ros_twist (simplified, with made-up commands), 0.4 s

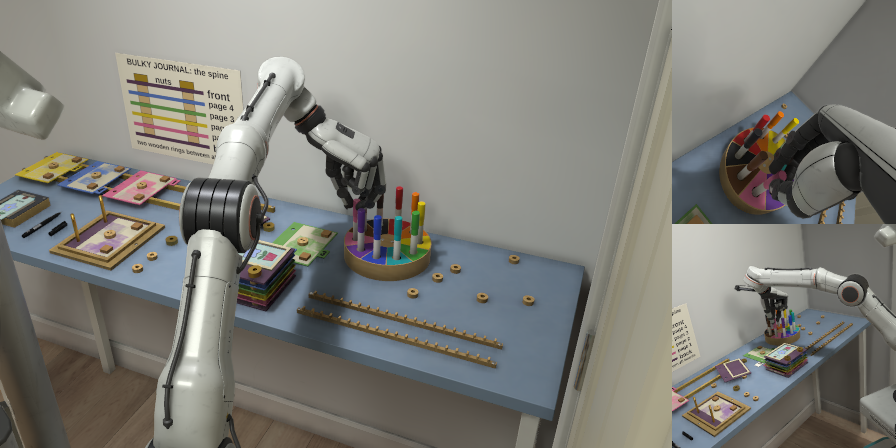R 661 328 135, 3 -3 -100, 65 -76 4, 4, tips 21 52 176, 34 77 178, 8 77 177, -14 60 80, -31 59 72. Base. Camera -168 -559 811, 56 65 -52, 75 -66 0

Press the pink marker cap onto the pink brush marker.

twist: {linear: {x: -0.001, y: 0.000, z: -0.021}, angular: {x: 0.00, y: 0.00, z: 0.00}}
gripper: {position: 0.000}
thumb: {thumb_x: 0.000, thumb_y: 0.000, thumb_z: 0.000}
index: {index_x: 0.000, index_y: 0.000, index_z: 0.000}
middle: {middle_x: 0.000, middle_y: 0.000, middle_z: 0.000}
ring: {ring_x: 0.000, ring_y: 0.000, ring_z: 0.000}
little: {little_x: 0.000, little_y: 0.000, little_z: 0.000}
cmd_vel: {linear: {x: 0.000, y: 0.000}, angular: {z: 0.000}}
